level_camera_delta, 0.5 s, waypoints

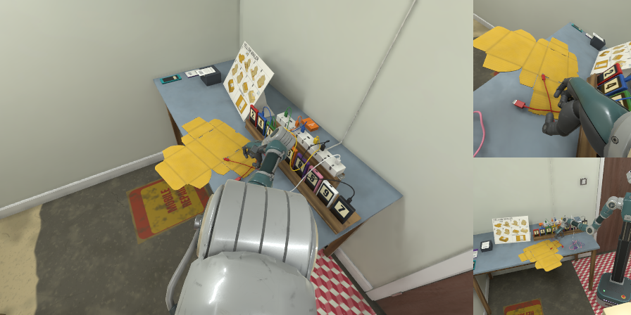R 58 715 591, -14 98 -13, -55 3 84, 21, tips 17 23 107, 16 76 108, 6 43 74, -10 40 66, -22 39 59. Base. Head -80 49. Camera 1591, 0 76 66, 100 0 0

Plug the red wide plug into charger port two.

R496537489495506513490t500502500i501488498m500500500l500500501 B499501500 E503500
